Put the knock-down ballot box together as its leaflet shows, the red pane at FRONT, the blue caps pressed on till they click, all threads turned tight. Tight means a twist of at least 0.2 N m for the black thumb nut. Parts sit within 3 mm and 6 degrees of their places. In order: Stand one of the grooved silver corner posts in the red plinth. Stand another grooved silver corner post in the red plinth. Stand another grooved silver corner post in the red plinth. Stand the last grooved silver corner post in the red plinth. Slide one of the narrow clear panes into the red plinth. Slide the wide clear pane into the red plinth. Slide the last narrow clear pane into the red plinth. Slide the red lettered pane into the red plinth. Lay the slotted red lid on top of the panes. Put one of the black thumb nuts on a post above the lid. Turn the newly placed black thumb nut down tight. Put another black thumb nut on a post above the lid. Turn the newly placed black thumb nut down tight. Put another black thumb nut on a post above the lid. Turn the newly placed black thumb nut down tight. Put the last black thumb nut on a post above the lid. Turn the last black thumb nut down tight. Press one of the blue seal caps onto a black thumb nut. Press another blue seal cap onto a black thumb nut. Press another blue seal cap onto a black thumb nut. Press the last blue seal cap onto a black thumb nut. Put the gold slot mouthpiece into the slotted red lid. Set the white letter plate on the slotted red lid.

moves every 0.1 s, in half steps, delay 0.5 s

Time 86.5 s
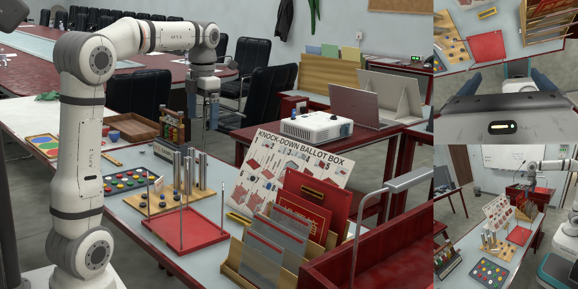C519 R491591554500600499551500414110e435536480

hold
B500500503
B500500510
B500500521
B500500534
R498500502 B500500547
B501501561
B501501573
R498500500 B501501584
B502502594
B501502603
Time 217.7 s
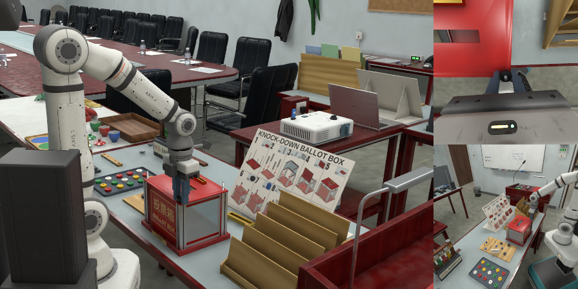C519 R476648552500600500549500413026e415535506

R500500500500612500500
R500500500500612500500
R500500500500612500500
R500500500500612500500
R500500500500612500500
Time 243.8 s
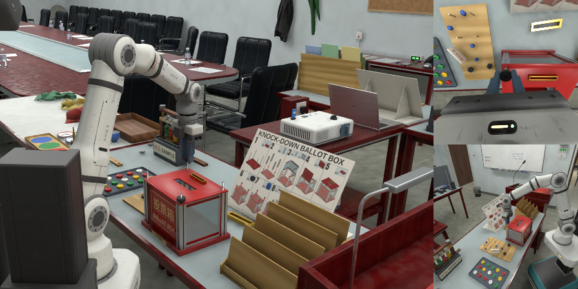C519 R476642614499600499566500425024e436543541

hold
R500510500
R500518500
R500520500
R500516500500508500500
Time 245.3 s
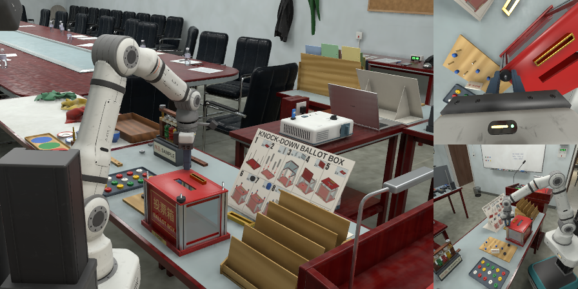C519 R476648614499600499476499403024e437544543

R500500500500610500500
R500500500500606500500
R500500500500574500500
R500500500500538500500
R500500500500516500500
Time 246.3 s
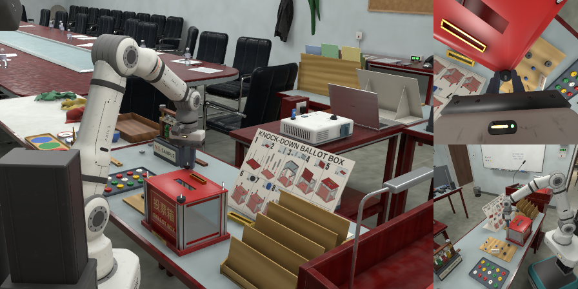C519 R476648614500600500404500529024e437544543

R500500500500388500500
R500500500500390500500
R500500500500390500500
R500500500500388500500
R500500500500388500500
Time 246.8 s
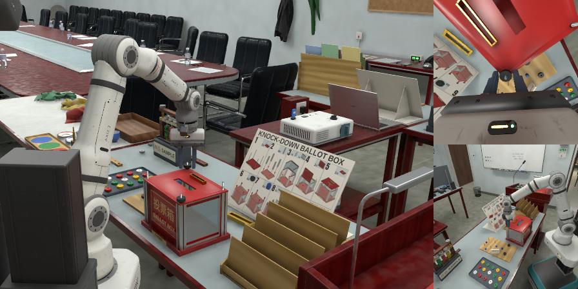C519 R476648614500600500403499475033e437544543

R500500500500388500500
R500500500500388500500
R500500500500388500500
R500500500500390500500
R500500500500390500500
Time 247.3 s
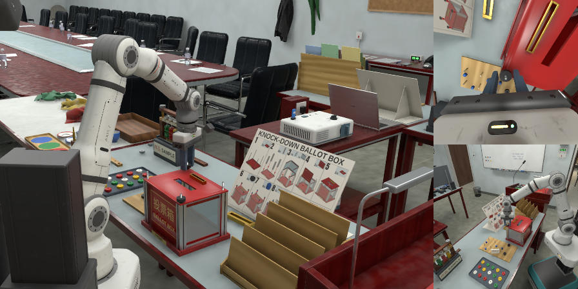C519 R476648614499600500473499404033e437544543

R500500500500388500500
R500500500500388500500
R500500500500388500500
R500500500500388500500
R500500500500388500500
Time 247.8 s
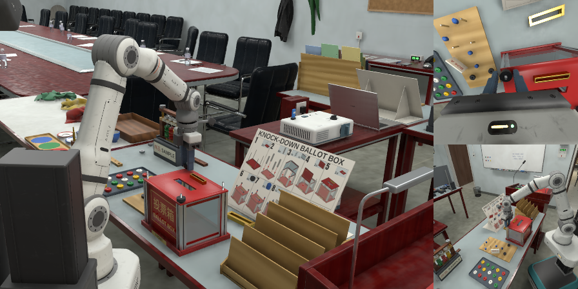C519 R476648614499600500569500428033e437544543

R500500500500388500500
R500500500500390500500
R500500500500390500500
R500500500502388500500
R500500500502388500500
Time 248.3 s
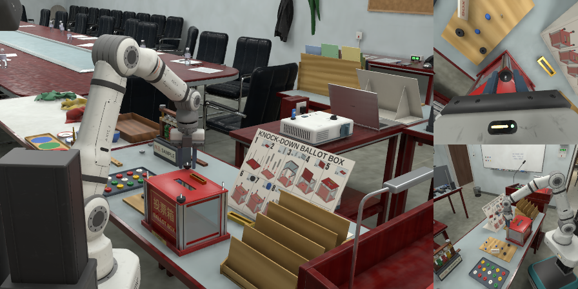C519 R476648614499600499597501524033e437544543

R500498498500388500500
R500498498500388498500
R500500500500388500500
R500500500500390500500
R500500500500396500500
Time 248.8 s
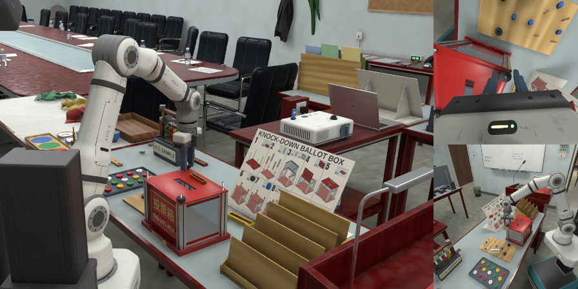C519 R476648614499600500528501596033e437544543

R500500500500434500500
hold
hold
hold
R500500500500546500467
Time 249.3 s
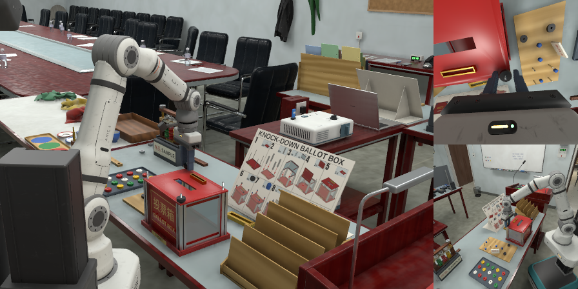C519 R476648614500600499432500574033e437544543

R500500500500592500500
R500500500500610500500
R500500500500612500500
R498500500500612500500
R498500500500612500500
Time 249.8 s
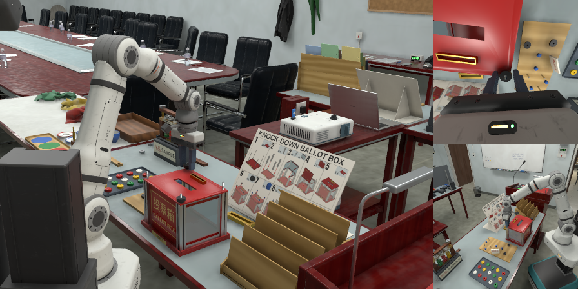C519 R476648614500600499434500576033e437544543

R498500500500612500500
R500500500500612500500
R500500500500612500500
R500500500500612500500
R500500500500612500500
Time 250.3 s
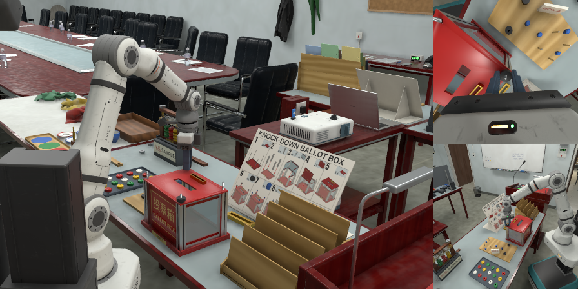C519 R476648614499600499532501595025e437544543

R500500500500612500500
R500500500500612500500
R500500500500612500500
R500500500500612500500
R500500500500612500500
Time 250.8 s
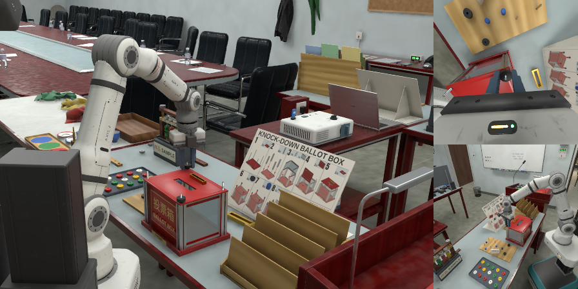C519 R476648614499600500598501520025e437544543

R500500500500612500500
R500500500500612500500
R500500500500612500500
R500500500500612500500
R500500500500612500500
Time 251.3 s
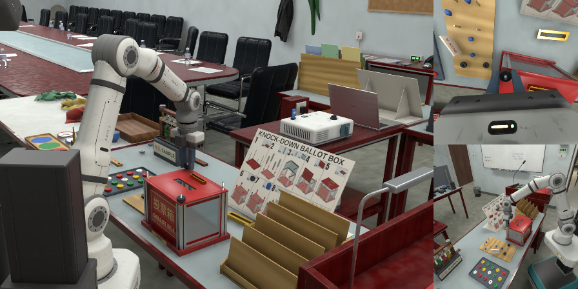C519 R476648614500600500566500425025e437544543

R500500500500612500500
R500500500500612500500
R500500500500612500500
R500500500500612502500
R500500500500610502500
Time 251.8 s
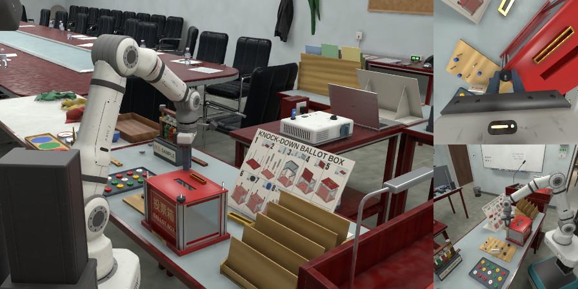C519 R476648614500600500468500405025e437544543

R500500500500610500500
R500500500500602500500
R500500500500564500500
hold
hold
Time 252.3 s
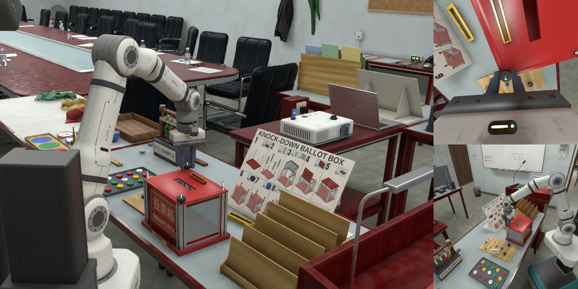C519 R476648614499600499402499480025e437544543

hold
R500500500500454500510
R500500500500408500509
R500500500500390500500
R500500500500388500500
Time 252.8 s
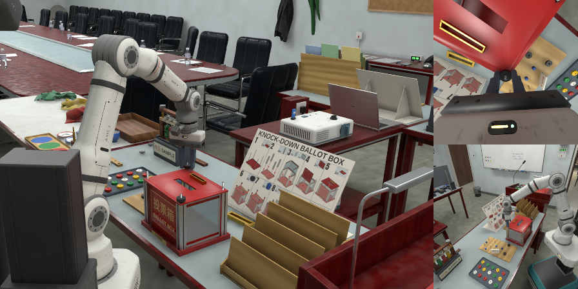C519 R476648614500600499404500528025e437544543

R500500500500388500500
R500500500500388500500
R500500500500388500500
R500500500500388500500
R500500500500390500500
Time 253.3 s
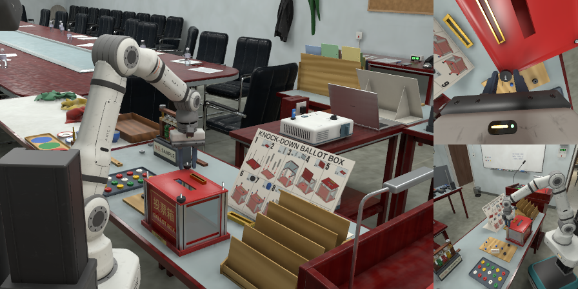C519 R476648614500600499411499455034e437544543

R500500500500390500500
R500500500500388500500
R500500498500388500500
R500500498500388500500
R500498500500388500500
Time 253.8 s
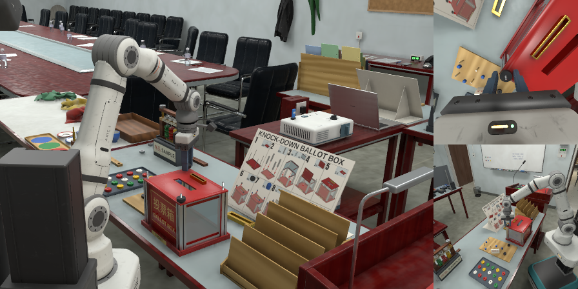C519 R476648614500600500494500400034e437544543

R500498502500390500500
R500500500500390500500
R500500500500388500500
R500500500500388500500
R500500500500388500500
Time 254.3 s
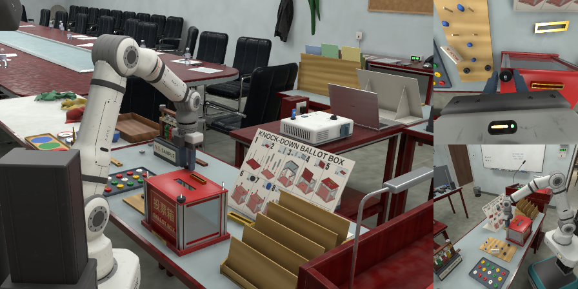C519 R476648614499600500583500445034e437544543

R500500500500388498500
R500500500500390498500
R500500500500390500500
R500500500500388500500
R500500500500388500500
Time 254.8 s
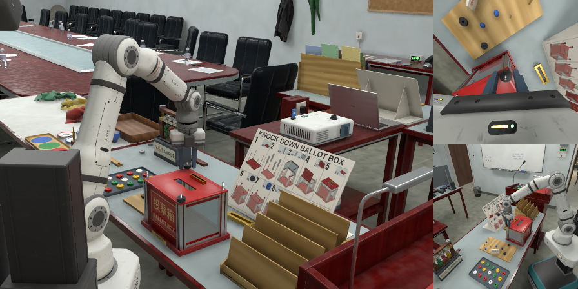C519 R476648614499600500590501544034e437544543

R500500498500388500500
R500500500500388500500
R500500500500390500500
R500500500500396500500
R500500500500434500500
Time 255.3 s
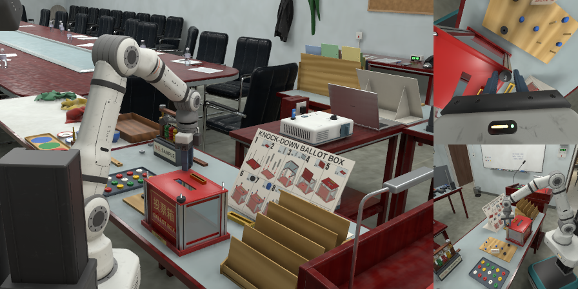C519 R476648614500600499507501600034e437544543

hold
hold
hold
R500500500500546500466
R500500500500592500500
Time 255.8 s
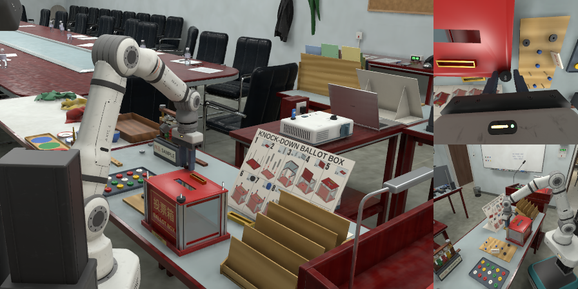C519 R476648614500600499426500567034e437544543

R500500500500610500500
R500500500500612500500
R498500500500612500500
R498500500500612500500
R498500500500612500500
